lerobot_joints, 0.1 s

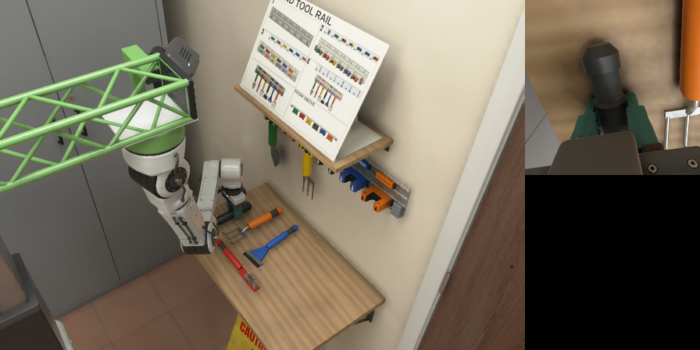R joints -15 11 -38 84 7 -93 52, 675 272 15, 0 0 -100, 3 -100 0, 33. Torso joints 595. Base. Camera 54 -841 1375, 41 61 -68, 83 -56 0
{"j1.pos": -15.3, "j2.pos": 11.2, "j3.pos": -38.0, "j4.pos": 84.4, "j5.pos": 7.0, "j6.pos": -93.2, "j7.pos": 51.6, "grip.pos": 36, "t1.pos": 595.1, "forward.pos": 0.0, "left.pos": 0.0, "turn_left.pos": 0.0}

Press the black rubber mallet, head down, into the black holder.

{"j1.pos": -15.2, "j2.pos": 11.2, "j3.pos": -37.8, "j4.pos": 86.6, "j5.pos": 6.9, "j6.pos": -95.4, "j7.pos": 51.6, "grip.pos": 0, "t1.pos": 595.3, "forward.pos": 0.0, "left.pos": 0.0, "turn_left.pos": 0.0}
